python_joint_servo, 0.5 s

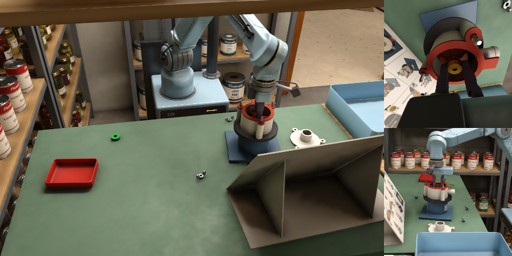R joints -19 33 -2 75 -24 85 90, 609 170 144, 1 0 -100, -99 13 -1, 23. Torso joints 422. Base. Camera 1390 -173 721, -78 14 -61, 17 98 1
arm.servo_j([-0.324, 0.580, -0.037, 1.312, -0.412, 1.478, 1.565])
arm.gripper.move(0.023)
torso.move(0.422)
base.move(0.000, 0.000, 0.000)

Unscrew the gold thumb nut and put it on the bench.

arm.servo_j([-0.209, 0.587, 0.195, 1.314, -0.556, 1.493, 0.583])
arm.gripper.move(0.000)
